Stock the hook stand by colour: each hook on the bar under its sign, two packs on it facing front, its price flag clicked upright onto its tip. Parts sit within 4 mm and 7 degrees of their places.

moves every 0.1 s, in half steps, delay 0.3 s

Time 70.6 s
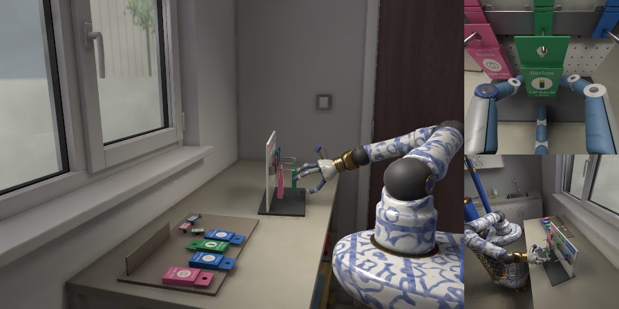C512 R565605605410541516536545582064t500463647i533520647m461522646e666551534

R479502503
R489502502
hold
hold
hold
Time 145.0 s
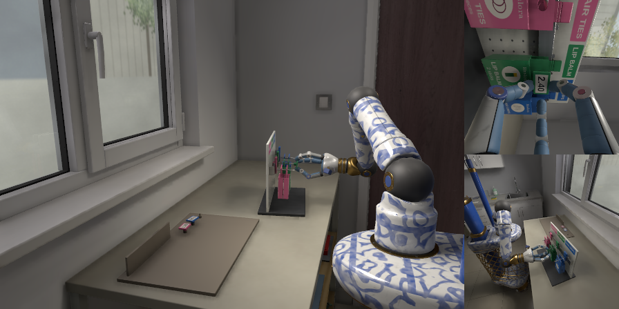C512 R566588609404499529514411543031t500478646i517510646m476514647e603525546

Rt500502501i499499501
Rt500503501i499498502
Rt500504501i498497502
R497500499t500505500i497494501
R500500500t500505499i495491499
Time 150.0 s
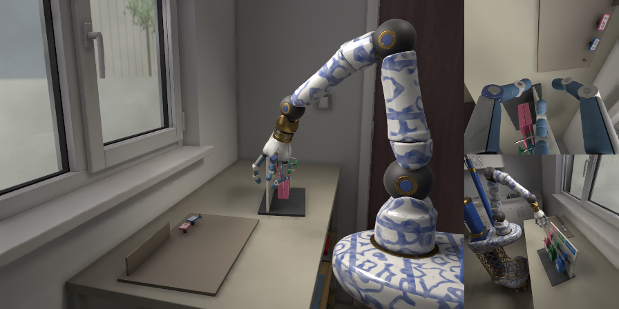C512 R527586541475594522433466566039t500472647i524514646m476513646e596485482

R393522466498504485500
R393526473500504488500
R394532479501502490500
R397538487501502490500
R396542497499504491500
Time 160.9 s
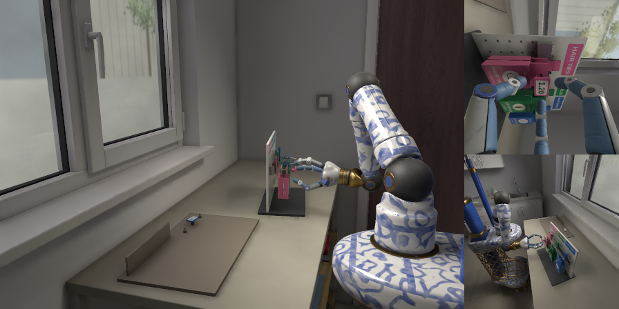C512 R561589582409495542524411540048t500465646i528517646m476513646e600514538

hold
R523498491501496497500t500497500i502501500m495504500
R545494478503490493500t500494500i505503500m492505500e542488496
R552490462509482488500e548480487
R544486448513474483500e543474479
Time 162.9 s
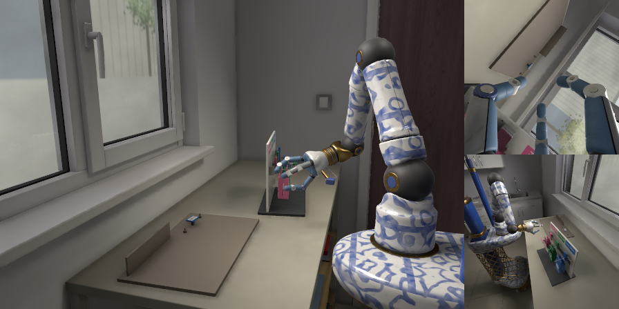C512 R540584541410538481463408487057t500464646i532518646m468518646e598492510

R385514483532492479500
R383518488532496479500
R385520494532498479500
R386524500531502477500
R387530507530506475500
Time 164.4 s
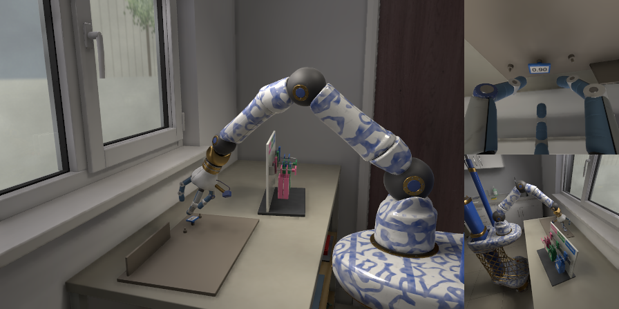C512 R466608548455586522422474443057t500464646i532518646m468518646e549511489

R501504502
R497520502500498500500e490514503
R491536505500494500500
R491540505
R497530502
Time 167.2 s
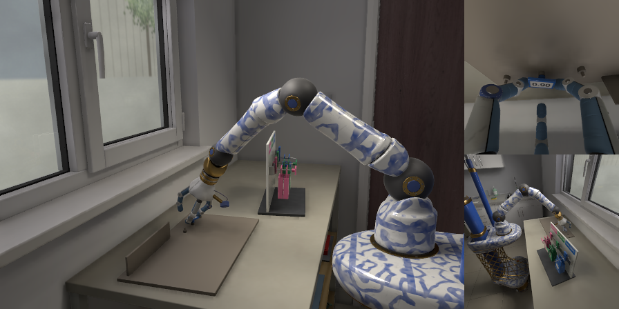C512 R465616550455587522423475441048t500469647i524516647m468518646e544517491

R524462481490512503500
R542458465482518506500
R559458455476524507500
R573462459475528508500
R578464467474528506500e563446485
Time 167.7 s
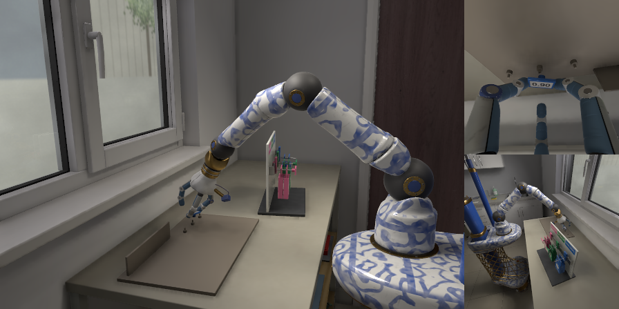C512 R467610547455587521421472445049t500469647i525516647m468518646e547512488

R584468478472528507500e567450491
R588470483472528507500
R591474492472528507500
R592476501474528506500
R593478507474530506500
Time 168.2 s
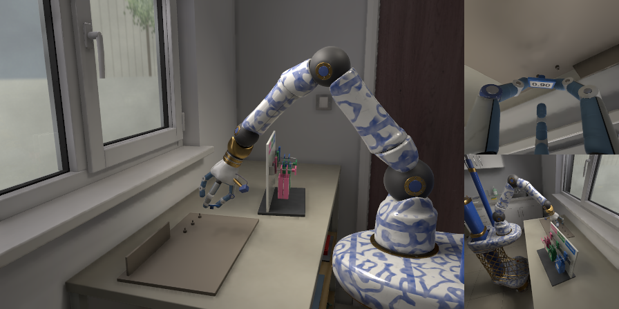C512 R485600538452587513414457473049t500469647i525516647m468518646e563498485

R593480512472530507500
R592482517472528507500
R591484523472528507500
R590486526474528506500
R589488528475528508500
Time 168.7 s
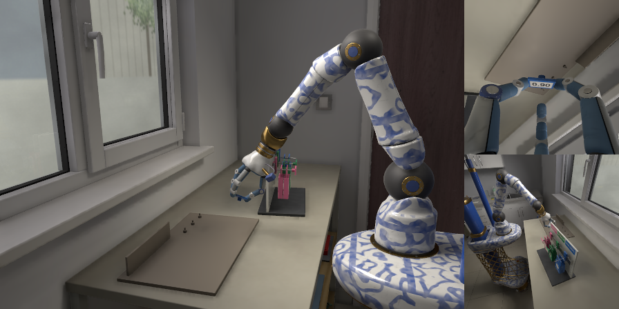C512 R508594537447585506415447507049t500469647i525516647m468518646e582489486

R589488533473528509500
R587490537472528507500
R586492539474528506500
R586492542474528506500
R583492546475528508500
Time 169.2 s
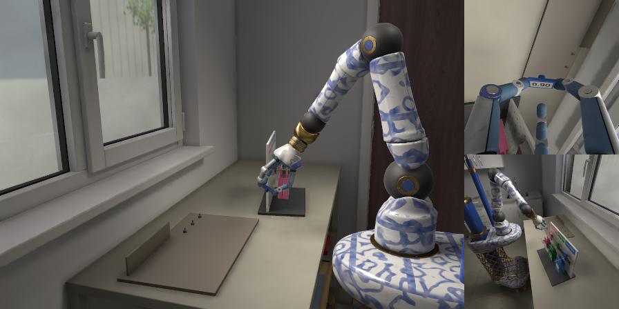C512 R531590544441581500426446540049t500469647i525516647m468518646e594486487

R580494548475528508500
R579496551475528508500
R577496552472528507500
R575496555472528507500e478528564
R571498560475530508500e481532570
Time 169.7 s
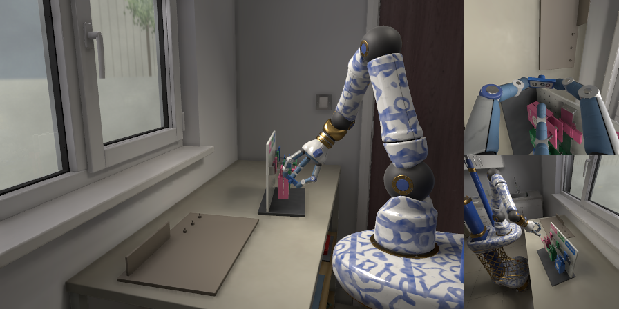C512 R553587554435576497444454569049t500469647i525516647m468518646e594487494

R568498564475530508500
R568500567475528508500
R563502570476528510500
R557502573476528510500
R552502576475530508500
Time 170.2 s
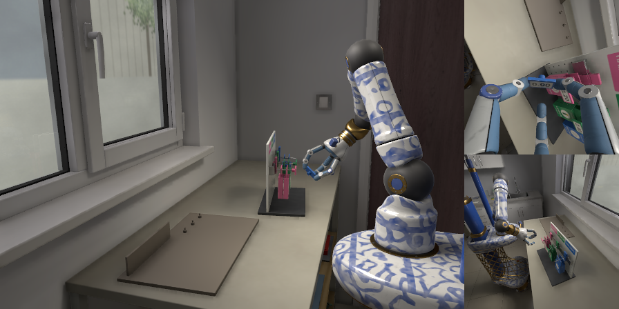C512 R573586569428570497468470590049t500469647i525516647m468518646e590494511

R545504580475530508500
R536504583476530510500
R526506587476530510500
R514508590476530510500e518558554
R500508591476530510500
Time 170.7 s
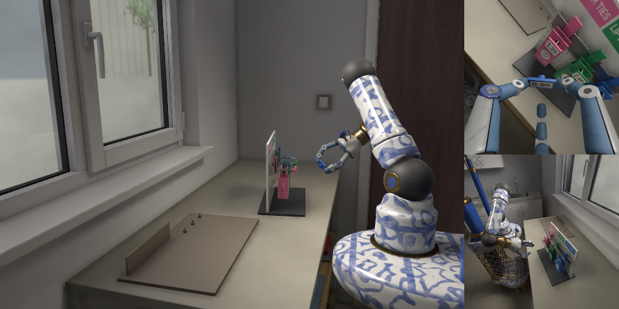C512 R587587588423564500493491599049t500469647i525516647m468518646e594507530

R484508591475530508500
R472508586475530508500
R459510580477530509500
R451510574477530509500
R452506559482526509500
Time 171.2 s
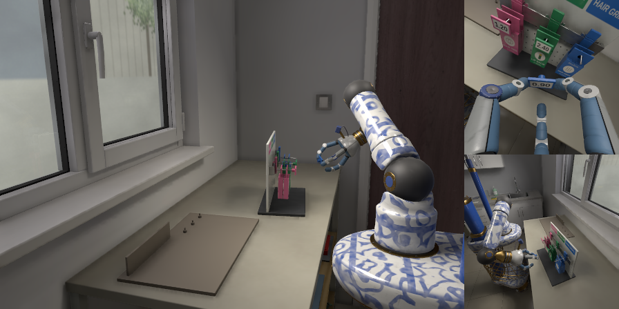C512 R590588611419558506518516597049t500469647i525516647m468518646e600521544

R460504542487520505500
R476502522
R491500508498504501500
R498498501
hold
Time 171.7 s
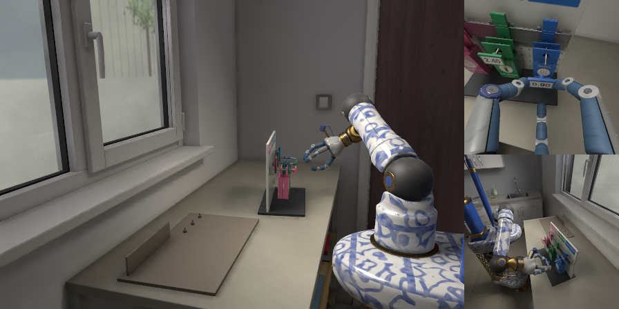C512 R580591628417555513537536586049t500469647i525516647m468518646e601531549

hold
hold
R488502500504502502500
R477506500503500505500
R475504501503500505500
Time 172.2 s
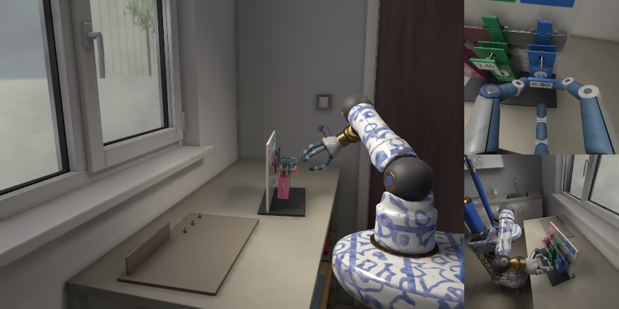C512 R579591629417554514538537585049t500469647i525516647m468518646e600531549

R482502501
R487498501
R488498503
R492500502
Re492506502
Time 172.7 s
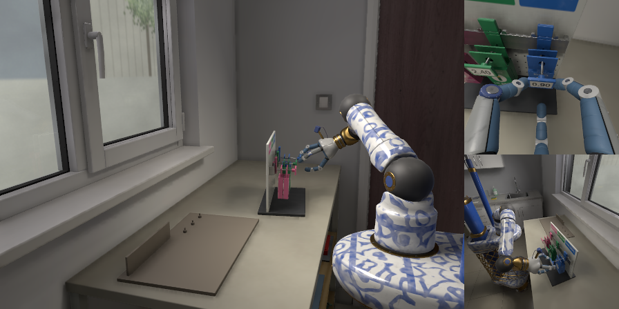C512 R574591630416552515537536586049t500469647i525516647m468518646e599531549

hold
hold
R496498500
R493498500499500498500
R489500502
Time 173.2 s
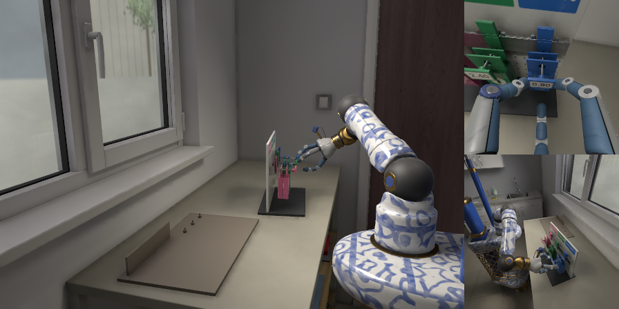C512 R573591630416552515537536586049t500469647i525516647m468518646e597532549

R491500501501498497500
R494500501
R496500500499500498500
hold
hold
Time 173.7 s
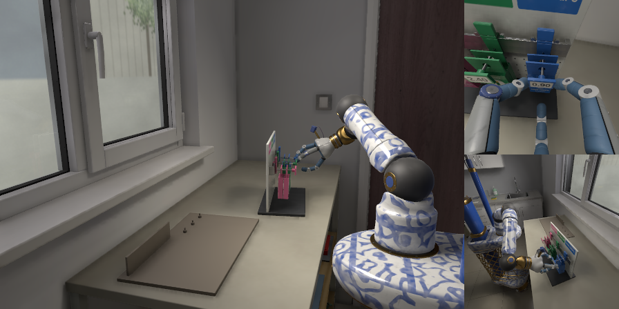C512 R571591630416553515537536586048t500469647i525516647m468518646e596532549

R502500499
R503500498
hold
hold
Rt500491500i509505500
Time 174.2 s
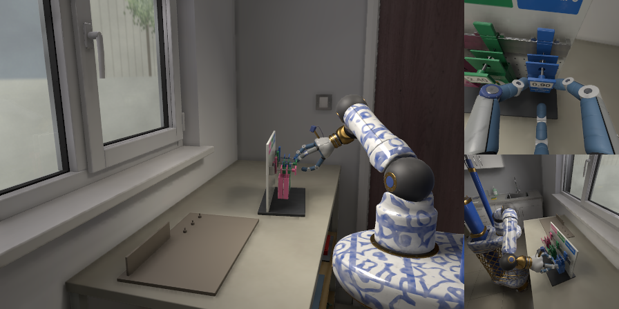C512 R571591630417553515538536585049t500469647i525516647m468518646e596531549

Rt500485500i512507500
Rt500480499i512507500
Rt500491500i509506500
Rt500503500i502500500
Rt500508500i498498500
Rt500507500i497497500
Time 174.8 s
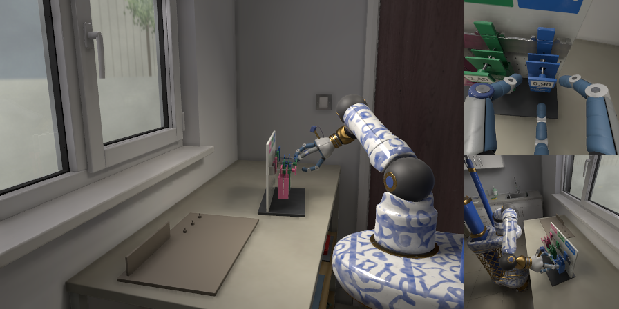C512 R571591630417553514538536585068t500453647i535522647m468518646e596531549

hold
hold
hold
R527496495t500498500i502501500m496503500
R558492491t500492500i506504500m491505500
R587482485t500492500i507504500m491505500
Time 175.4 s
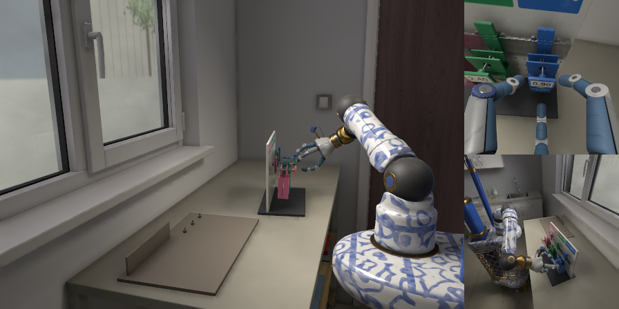C512 R571591630417553514538536585062t500460647i535520647m468518646e596531549

R596474482
R588474483m497502500
R565478487
R535488493
hold
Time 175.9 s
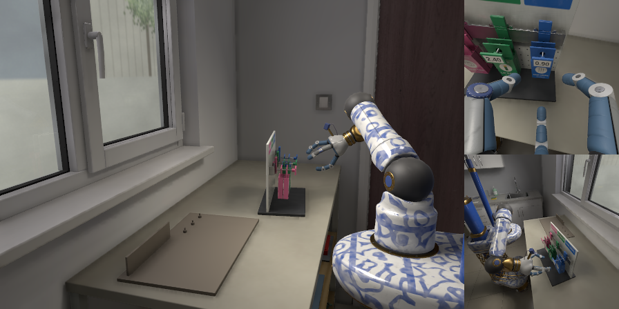C512 R587588627417553515538536585077t500453647i541524647m460523646e604529549

hold
hold
hold
hold
hold
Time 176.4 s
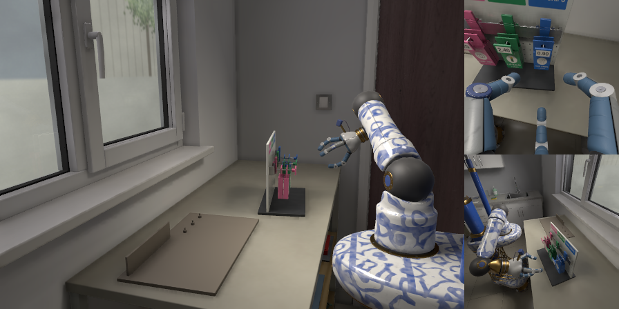C512 R596585625417553515538536585079t500452647i541524647m459524646e609529549

hold
hold
hold
hold
hold
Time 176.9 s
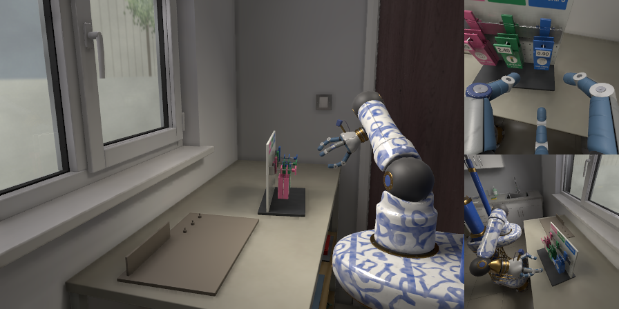C512 R596585625417553514538536585079t500452647i541524647m459524646e609529549

hold
hold
hold
hold
hold
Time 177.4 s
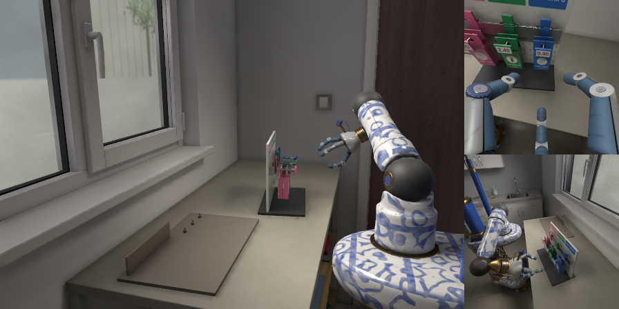C512 R596585625417553514538536585079t500452647i541524647m459524646e609529549

done
